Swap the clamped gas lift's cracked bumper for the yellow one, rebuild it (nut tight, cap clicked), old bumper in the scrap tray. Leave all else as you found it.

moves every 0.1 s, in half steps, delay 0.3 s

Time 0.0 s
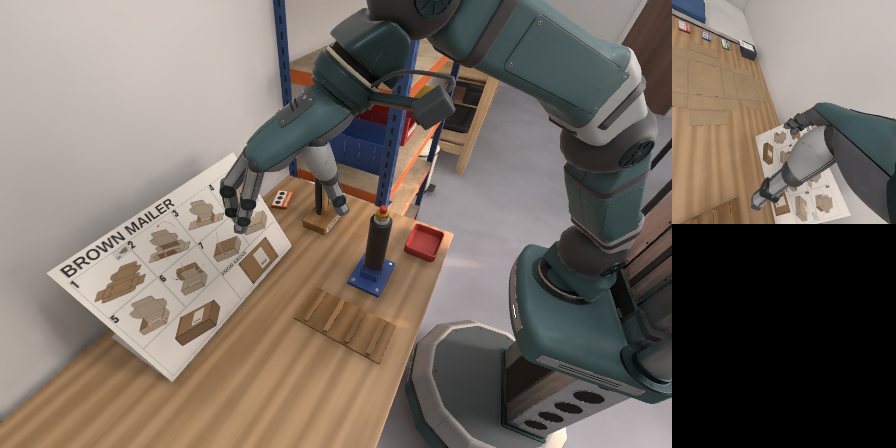C544 R488562320500600499403500478096t515488623i521606624m504606625e592550349

hold
E505500
E519501
E540502
E565503
E589504
E612505
E633506
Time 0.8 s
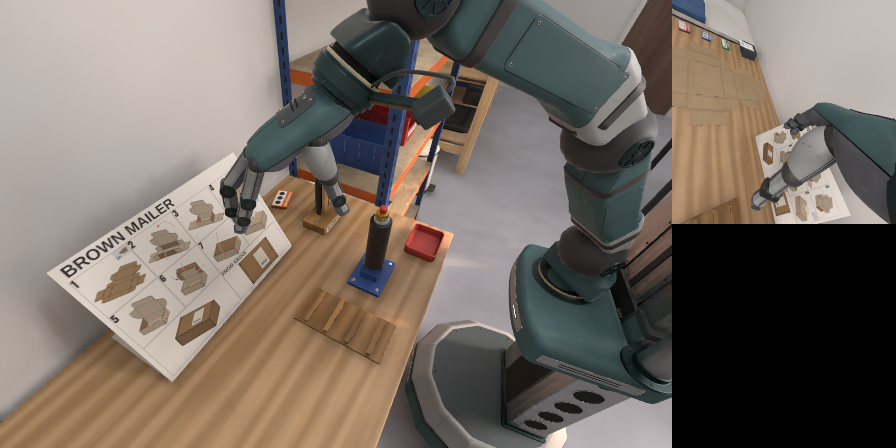C544 R488562320500600499403500478096t515488623i521606624m504606625e592550349

E651507
E666508
E676509
E683509
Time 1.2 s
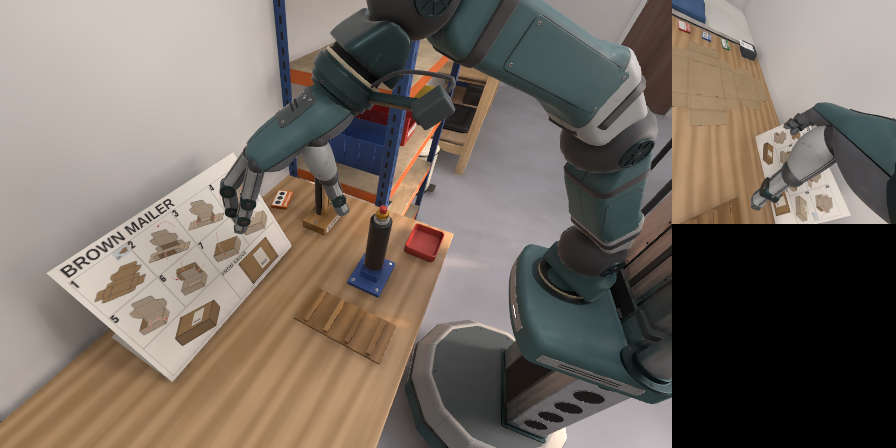C544 R488562320500600499403500478096t515488623i521606624m504606625e592550349

E686509
E684509
E678508
E668508
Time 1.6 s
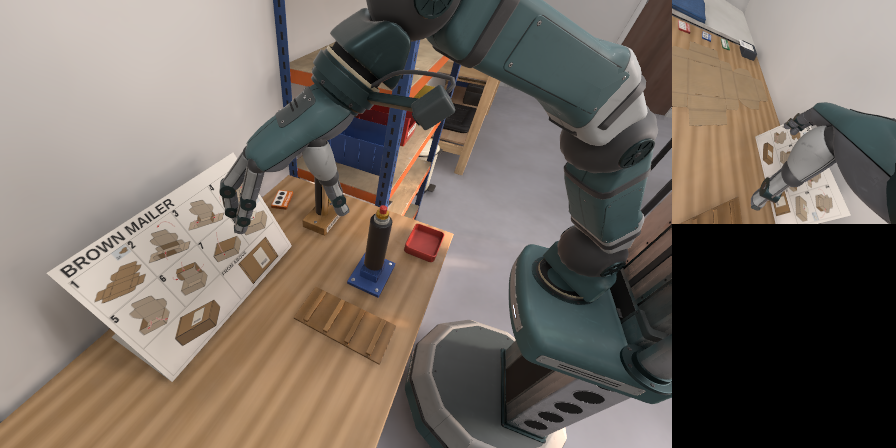C544 R488562320500600499403500478096t515488623i521606624m504606625e592550349

E655507
E638507
E618506
E595505
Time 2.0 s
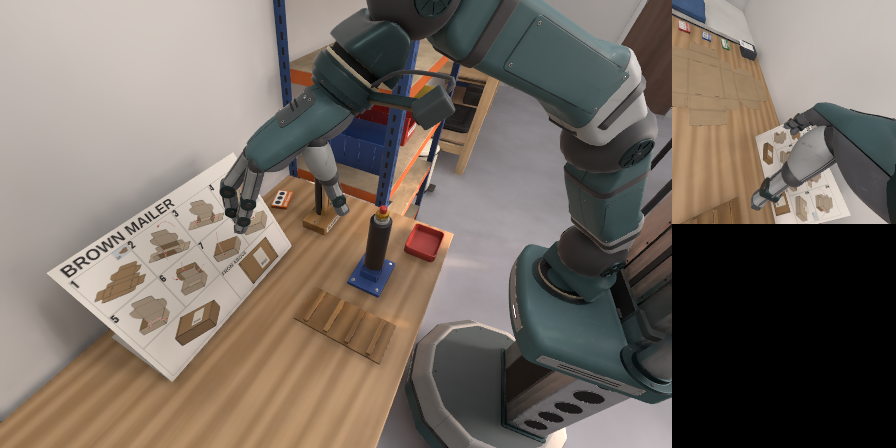C544 R488562320500600499403500478096t515488623i521606624m504606625e592550349

E570503
E544502
hold
hold
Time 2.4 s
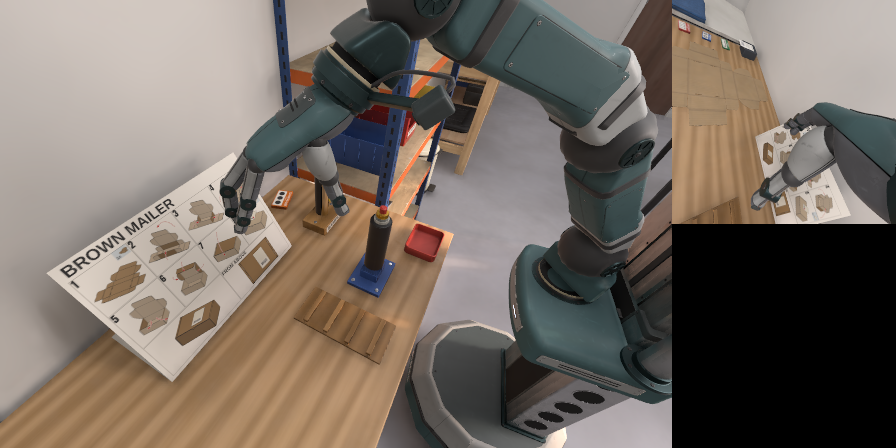C544 R488562320500600499403500478096t515488623i521606624m504606625e592550349

hold
hold
hold
hold
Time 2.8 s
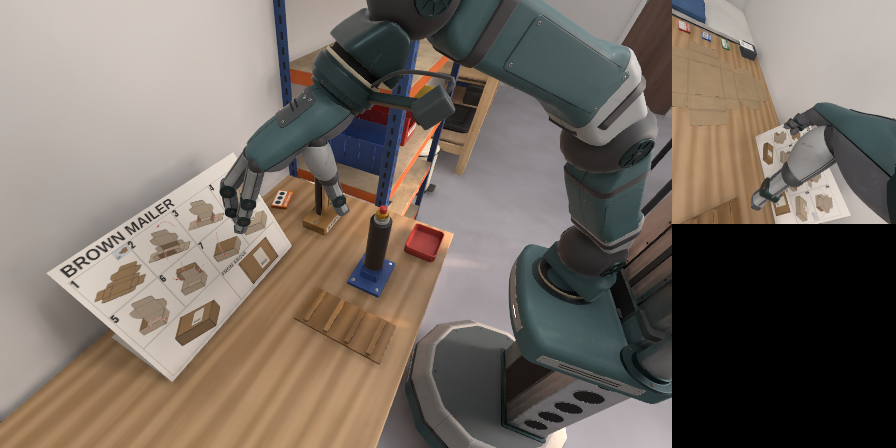C544 R488562320500600499403500478096t515488623i521606624m504606625e592550349

hold
B495500500
B482500500
B466500500
B453500500
B445500500
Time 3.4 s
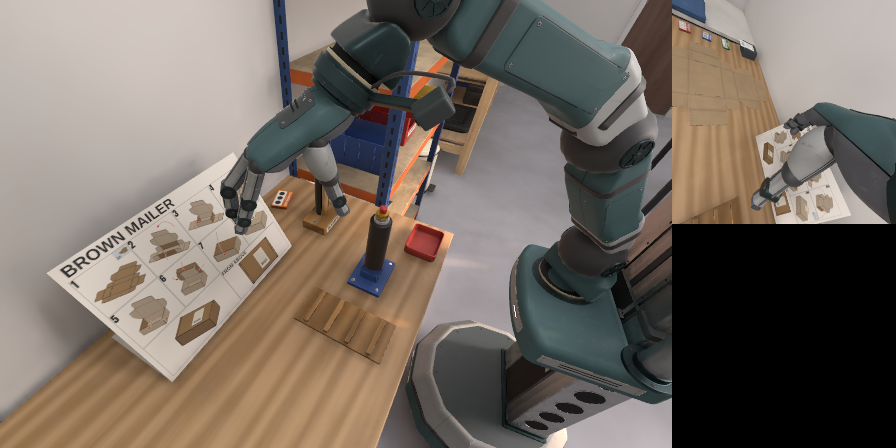C544 R489562319501600499403500478096t515488623i521606624m504606625e594550347

B442500499
B444500499
B451500499
B463500500
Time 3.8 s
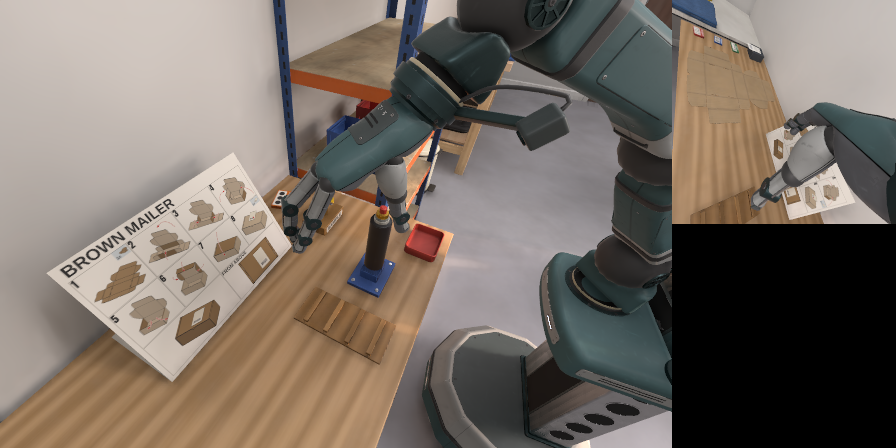C544 R510562310500600499403500478096t515488623i521606624m504606625e614550339

B479500500
hold
hold
hold
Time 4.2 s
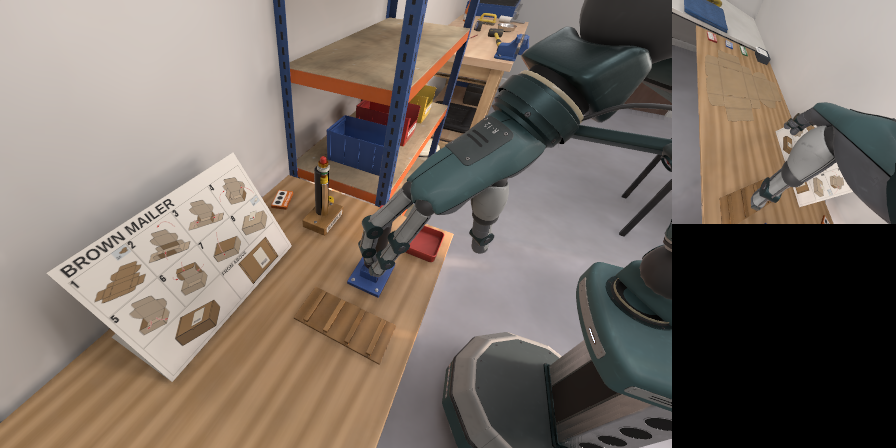C544 R526561304500600499402500478096t515488623i521606624m504606625e630550334

hold
hold
hold
hold
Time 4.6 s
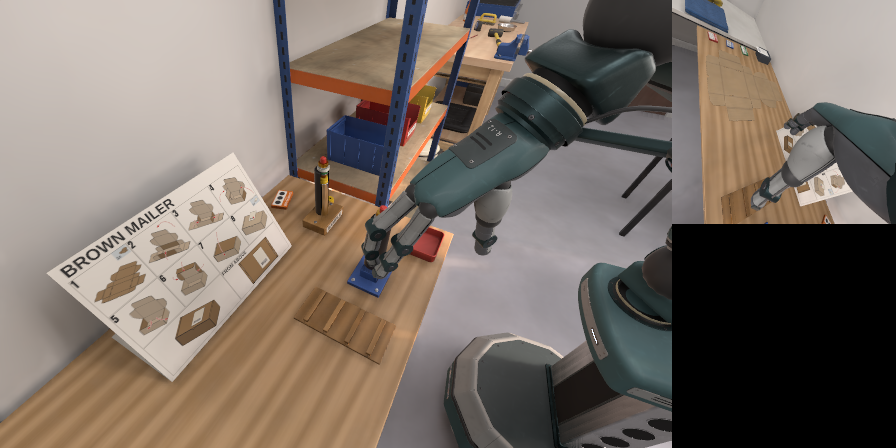C544 R525562305500600499402500478096t515488623i521606624m504606625e629550334

hold
E496499
E484497
E463493
E438489
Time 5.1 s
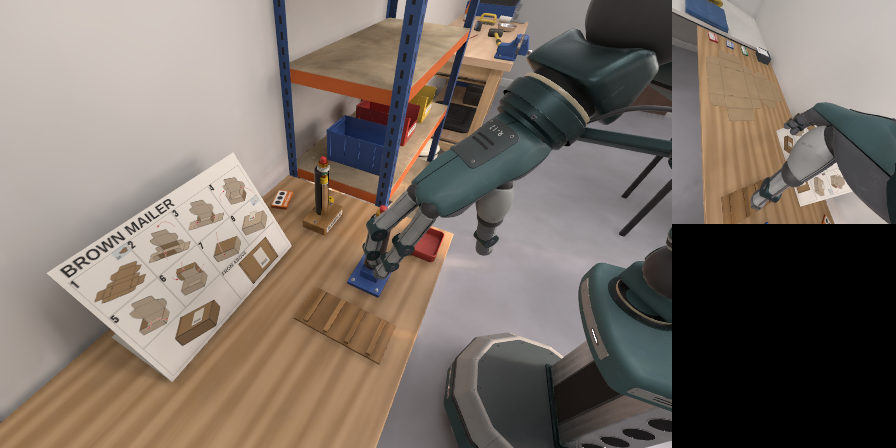C544 R525562305500600499402500478096t515488623i521606624m504606625e629550334

E412484
E388480
E366476
E348473
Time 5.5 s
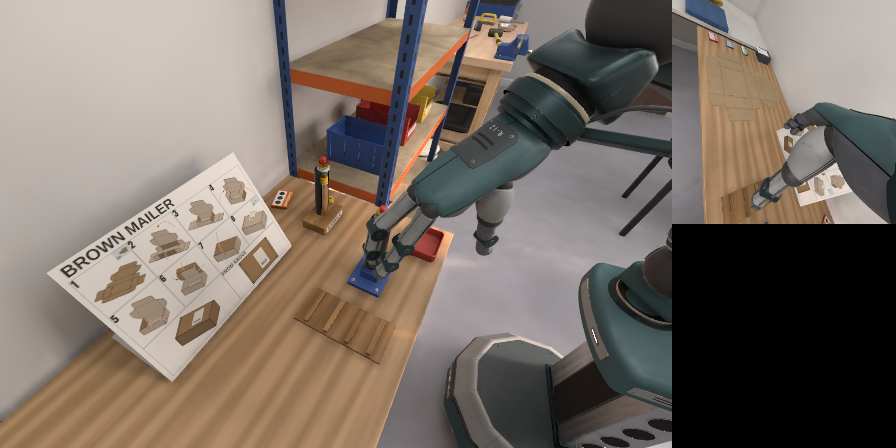C544 R525562305500600499402500478096t515488623i521606624m504606625e629550334

E333471
E323469
E318468
E316467
